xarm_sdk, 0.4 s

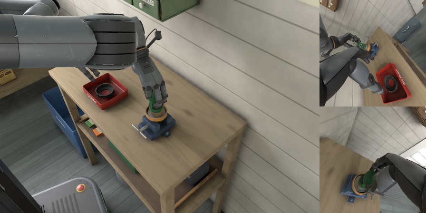R 518 -104 154, 0 0 -100, 5 -100 0, 44, tips 17 15 124, 26 76 125, 6 76 125, -14 43 57. L 343 120 169, 30 14 -94, -41 91 1, 86, tips 17 5 124, 28 -98 125, 6 -98 124, -13 -40 66. Base. Camera 283 -704 788, 26 63 -73, 91 -42 -4
right.set_servo_cartesian([518.3, -104.4, 153.6, 179.9, 0.0, 2.9])
right.set_gripper_position(392)
right.move_thumb(16.7, 15.1, 123.8)
right.move_index(26.2, 76.0, 124.7)
right.move_middle(5.6, 75.9, 124.7)
right.move_ring(-13.5, 42.5, 56.6)
left.set_servo_cartesian([343.5, 120.3, 168.8, 179.5, 19.3, -156.1])
left.set_gripper_position(765)
left.move_thumb(16.6, 4.9, 123.9)
left.move_index(28.2, -97.8, 124.7)
left.move_middle(5.6, -98.2, 124.2)
left.move_ring(-13.1, -40.3, 66.4)
base.move(0.0, 0.0, 0.0)

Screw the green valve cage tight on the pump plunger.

right.set_servo_cartesian([518.3, -104.8, 153.5, 179.9, 0.1, 20.6])
right.set_gripper_position(454)
right.move_thumb(16.8, 11.4, 123.8)
right.move_index(26.3, 80.1, 124.6)
right.move_middle(5.6, 80.1, 124.6)
right.move_ring(-13.3, 41.8, 57.1)
left.set_servo_cartesian([342.9, 120.0, 168.7, 179.4, 19.3, -156.1])
left.set_gripper_position(769)
left.move_thumb(16.7, 4.8, 123.9)
left.move_index(28.5, -98.2, 124.6)
left.move_middle(5.6, -98.7, 124.2)
left.move_ring(-13.2, -40.3, 66.5)
